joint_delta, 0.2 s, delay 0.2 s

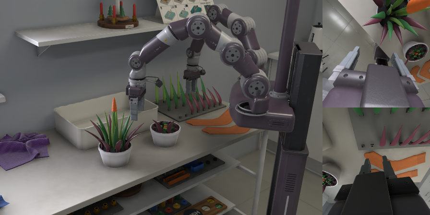R joints 34 29 32 93 1 25 -4, 378 -402 169, 1 1 -100, -53 -85 -1, 37. L joints 6 39 3 87 0 50 -6, 523 237 284, 0 0 -100, 0 -100 0, 94. Torso joints 794. Base. Camera 143 1649 922, 18 -90 -39, -98 -20 2

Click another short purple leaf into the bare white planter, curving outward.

R539569499444486487548500 B500500500
